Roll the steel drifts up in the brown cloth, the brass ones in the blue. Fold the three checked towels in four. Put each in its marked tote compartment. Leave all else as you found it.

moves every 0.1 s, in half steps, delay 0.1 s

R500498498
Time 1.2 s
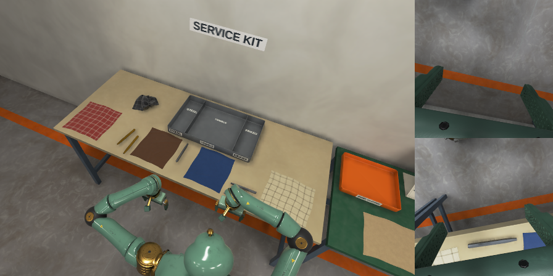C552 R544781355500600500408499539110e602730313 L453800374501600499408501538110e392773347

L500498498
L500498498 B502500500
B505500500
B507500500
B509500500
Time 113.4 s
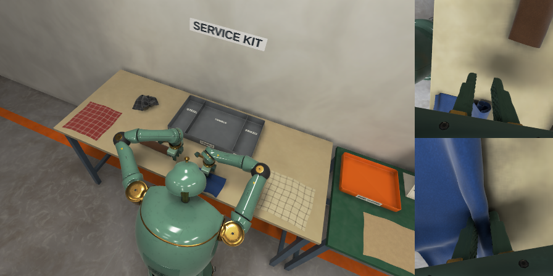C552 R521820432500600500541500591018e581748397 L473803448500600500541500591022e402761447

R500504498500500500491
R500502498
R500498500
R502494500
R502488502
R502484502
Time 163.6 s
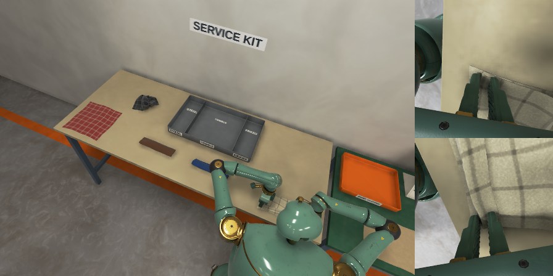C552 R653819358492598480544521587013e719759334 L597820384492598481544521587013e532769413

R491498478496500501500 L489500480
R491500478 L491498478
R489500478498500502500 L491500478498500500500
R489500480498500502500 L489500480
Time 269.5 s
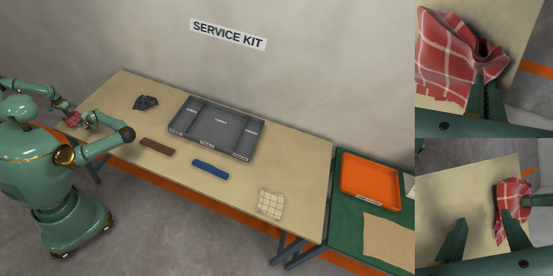C552 R314809511434571525436430531040e408757454 L281818537520598492410521538003e198753537

R449528526
R461520518
R472512512
R476508508e482494523
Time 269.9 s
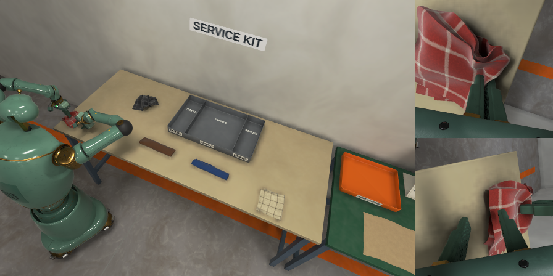C552 R304814517434571525436429530040e401758466 L281819537520598492410521538003e198753537

R479508507e482494522
R487504504e488494512
Re495496503
hold
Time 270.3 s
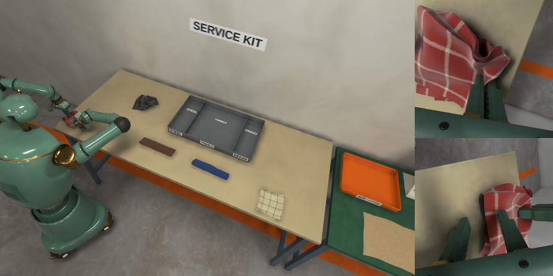C552 R301815518434571525436429530040e397757471 L281818537520598492410521538003e198753537

hold
hold
R488498498
R478500497
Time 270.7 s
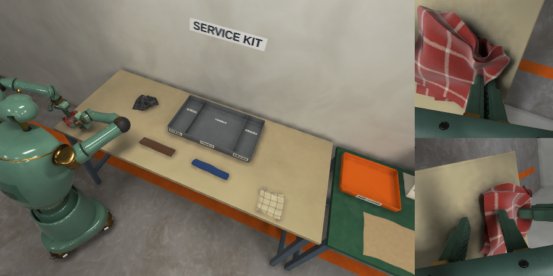C552 R300815518434571525436429530040e397757471 L281819537520598492410521538003e198753537

R474500496
R476500496
R480498499
R486498502
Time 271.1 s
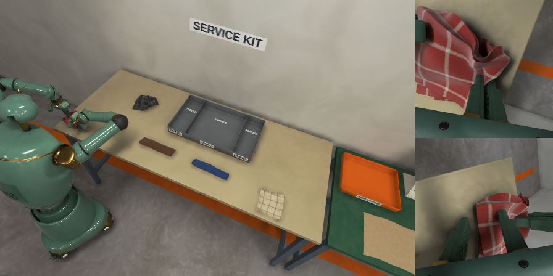C552 R295816518434571525436429530040e394755474 L281819537520598492410521538003e198753537

R489498504
R489500502
R489500502
R489498502
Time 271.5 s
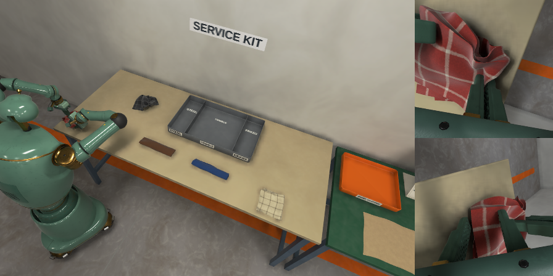C552 R293816518434571525436429530040e392755476 L281819537520598492410521538003e198753537

R491494503502500502500
R496490501503500507500
R498486500503500507500
R498486500503500507500
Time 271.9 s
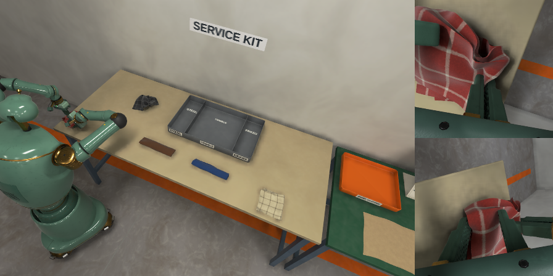C552 R291814519432568526438427529040e391756477 L281819537520598492410521538003e198753537

R496488501503500509500
R496488501503500509500
R496486499503500509500
R496486499503500509497
